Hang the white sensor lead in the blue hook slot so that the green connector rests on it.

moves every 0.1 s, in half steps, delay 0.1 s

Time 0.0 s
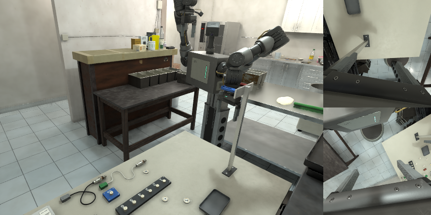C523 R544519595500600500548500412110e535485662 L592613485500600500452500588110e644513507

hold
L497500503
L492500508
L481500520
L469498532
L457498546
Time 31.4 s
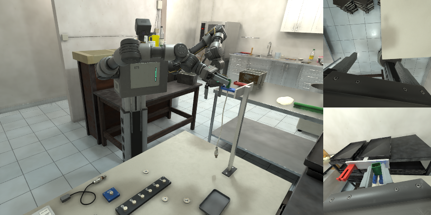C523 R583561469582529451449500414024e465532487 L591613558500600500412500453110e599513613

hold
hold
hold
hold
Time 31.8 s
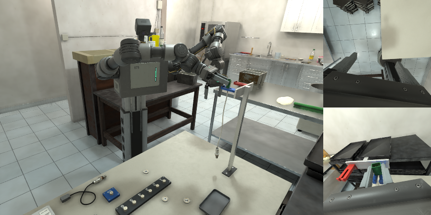C523 R583561469582529451449500414024e465532487 L591613558500600500412500453110e599513613

hold
hold
hold
hold
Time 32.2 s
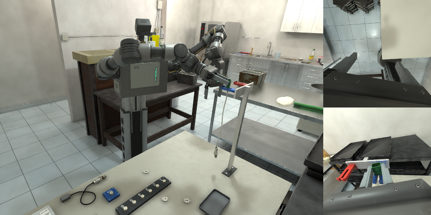C523 R583561469582529451449500414024e465532487 L591613558500600500412500453110e599513613

hold
R500500500500500500526
hold
hold
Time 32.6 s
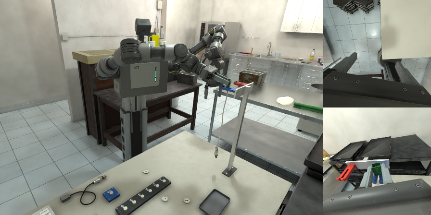C523 R583561469582529451449500414024e465532487 L591613558500600500412500453110e599513613

hold
hold
hold
R495498503
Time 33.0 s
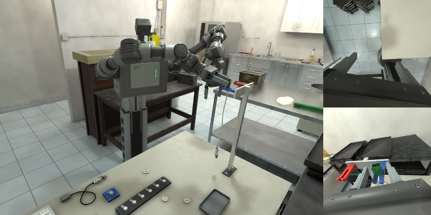C523 R583561469582529451449500414050e465532487 L591613558500600500412500453110e599513613

R489496507
R477490513
R461486523
R444478530e463466492
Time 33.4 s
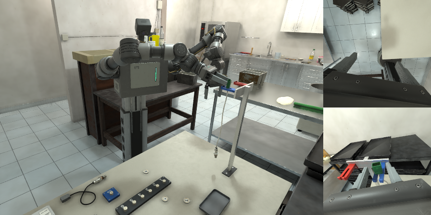C523 R582561470582529451449500414050e464531486 L591613558500600500412500453110e599513613

R430474540e456458494
R422470546e451454496
R418472551e451454501
R424472546
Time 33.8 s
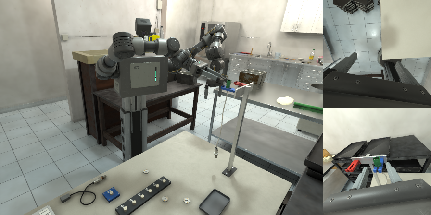C523 R570556477582529451449500414050e456524485 L591613558500600500412500453110e600513613

R434476539
R450482530
R466488520
R480494510
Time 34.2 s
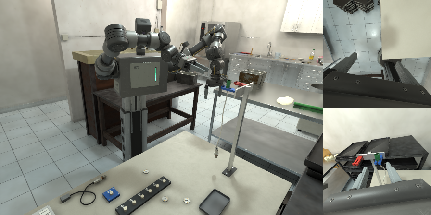C523 R557552485583529451449500414050e448517486 L591613558500600500412500453110e600513613

hold
hold
hold
hold
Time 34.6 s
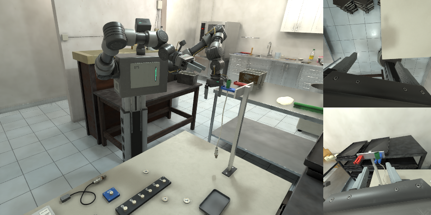C523 R554551486582529451449500414050e447516486 L591613558500600500412500453110e600513613

hold
hold
hold
hold
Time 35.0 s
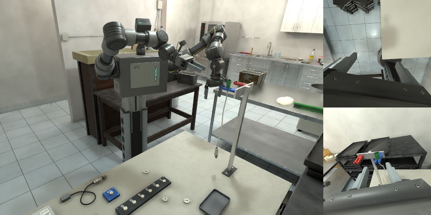C523 R554551486582529451449500414050e447516486 L591613558500600500412500453110e600513613

hold
hold
hold
hold
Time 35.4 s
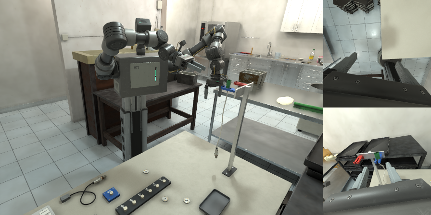C523 R554551486582529451449500414050e447516486 L591613558500600500412500453110e600513613

done
